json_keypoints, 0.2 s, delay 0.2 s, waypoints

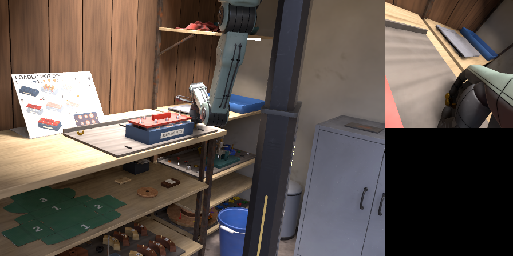R 370 -534 10, 0 -1 -100, 15 -99 1, 16, tips 22 32 128, 23 81 130, 7 53 89, -13 48 79. Base. Camera -223 1355 528, 29 -92 -25, -94 -32 8
{"arm": {"points": [369.9, -532.8, 129.7, 367.7, -516.4, 9.5, 373.2, -552.1, 10.0], "thumb": [22.5, 31.6, 128.4], "index": [23.1, 80.9, 130.4], "middle": [7.5, 52.7, 89.1], "ring": [-13.3, 48.4, 79.4]}, "base": [0.0, 0.0, 0.000]}

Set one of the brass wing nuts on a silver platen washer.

{"arm": {"points": [370.2, -532.4, 128.6, 368.3, -520.1, 8.5, 372.7, -547.4, 8.8], "thumb": [22.5, 36.5, 128.4], "index": [24.0, 73.2, 130.1], "middle": [7.4, 52.7, 88.7], "ring": [-13.3, 48.8, 78.8]}, "base": [-0.1, 0.0, -0.001]}
